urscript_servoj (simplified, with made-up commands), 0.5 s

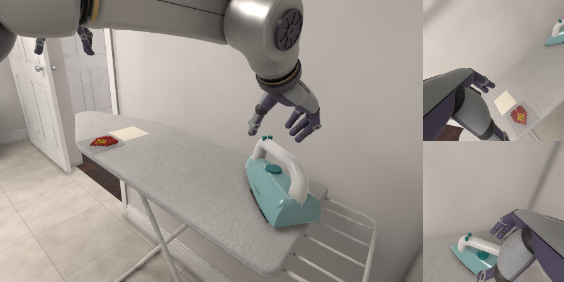R joints -5 35 60 -11 42 28, 699 -259 1084, 15 45 -88, 96 -29 2, 77, tips 16 5 137, 27 98 138, 6 99 138, -16 99 134. L joints -33 -9 105 -42 67 45, 387 255 1194, 0 0 -100, -99 -12 0, 106, tips 17 12 136, 28 -115 137, 5 -116 138, -18 -116 134. Camera 316 -558 1246, 55 74 -40, 82 -57 7
right: servoj([-0.0821, 0.6058, 1.0424, -0.1899, 0.7347, 0.4908])
right: rq_move(69)
right: set_thumb([0.016, 0.005, 0.137])
right: set_index([0.027, 0.098, 0.138])
right: set_middle([0.006, 0.099, 0.138])
right: set_ring([-0.016, 0.099, 0.134])
left: servoj([-0.5792, -0.1563, 1.8341, -0.7305, 1.1717, 0.7777])
left: rq_move(0)
left: set_thumb([0.017, 0.012, 0.136])
left: set_index([0.028, -0.115, 0.137])
left: set_middle([0.005, -0.116, 0.138])
left: set_ring([-0.018, -0.116, 0.134])

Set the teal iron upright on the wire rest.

right: servoj([-0.0351, 0.7154, 0.8492, -0.1208, 0.7835, 0.4861])
right: rq_move(68)
right: set_index([0.027, 0.099, 0.138])
right: set_middle([0.005, 0.098, 0.138])
right: set_ring([-0.016, 0.100, 0.134])
left: servoj([-0.5786, -0.1555, 1.8326, -0.7290, 1.1725, 0.7764])
